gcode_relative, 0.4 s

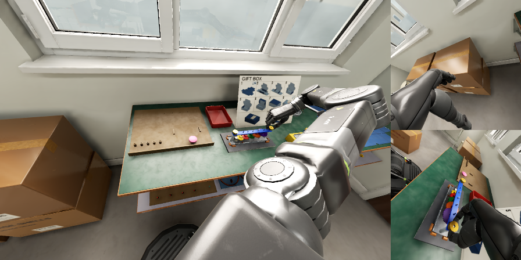R 138 -732 97, 0 0 -100, 65 76 0, 11, tips 15 28 124, 16 65 125, 6 44 73, -10 40 65, -21 39 58. L 451 241 248, 0 0 -100, -100 0 0, 96, tips 15 12 123, 21 -106 124, 4 -106 125, -13 -107 122, -28 -104 102. Base. Head -46 41. Camera 122 -63 559, 42 -54 -73, -71 -70 10

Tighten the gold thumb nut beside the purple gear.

T1 G91 G1 X-0.5 Y0.2 Z0.6 A0.0 B0.1 C-43.5 S0.0
T1 M100 (thumb) 0.4 4.1 -1.2
T1 M100 (index) 0.4 -3.3 -1.3
T1 M100 (middle) 0.1 0.2 -2.5
T1 M100 (ring) 0.0 -0.2 -2.5
T1 M100 (little) 0.8 0.6 -2.5
T2 G91 G1 X-1.1 Y0.2 Z0.4
